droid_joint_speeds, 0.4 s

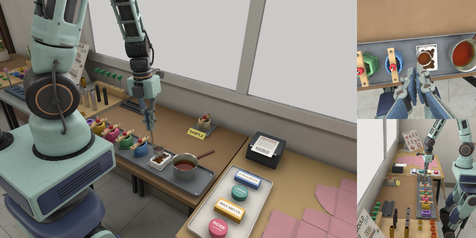R joints 25 16 28 141 -31 27 20, 337 -26 156, 3 -11 -99, 18 -98 11, 2. Torso joints 421. Base. Camera -229 -519 634, 72 47 -52, 56 -83 3

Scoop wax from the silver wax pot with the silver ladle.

[0.32, 0.05, 0.13, -0.04, 0.25, -0.02, -0.43, 1.00, 0.000, 0.000, 0.000, 0.000]
